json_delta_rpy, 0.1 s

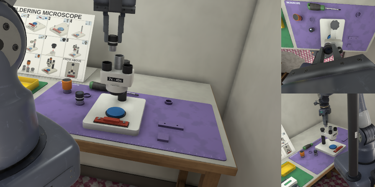R 457 83 1035, 0 0 -100, 69 -73 0, 27. Base. Camera -58 -331 1177, 78 46 -43, 54 -84 9

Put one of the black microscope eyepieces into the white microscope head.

{"arm": {"position": {"x": -4.1, "y": -19.4, "z": 0.3}, "rotation": {"roll": 0.4, "pitch": -0.2, "yaw": 3.0}, "grip": 0.16}}
